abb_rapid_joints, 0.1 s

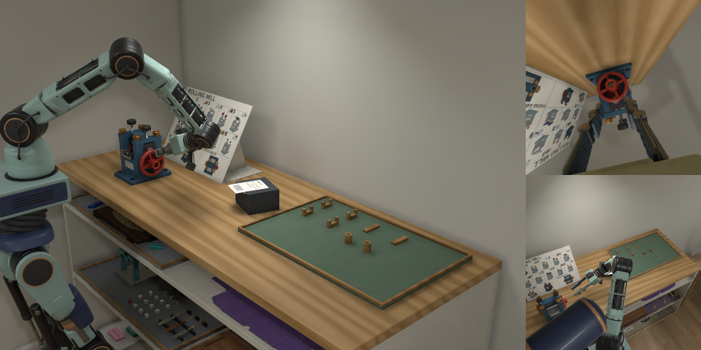R joints 42 54 22 95 41 72 39, 501 28 142, -1 90 -43, -100 -1 0, 42. Torso joints 420. Base. Camera -516 -1747 830, 59 72 -36, 77 -63 -1
MoveAbsJ [41.5,53.7,22.2,95.1,41.0,72.3,39.5], vmax, fine, tool0;
g_MoveTo 41.6;
Set_torso [419.7];
Set_base [0.0,0.0,0.0];

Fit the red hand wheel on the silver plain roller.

MoveAbsJ [42.2,52.3,22.1,94.0,40.7,75.0,40.7], vmax, fine, tool0;
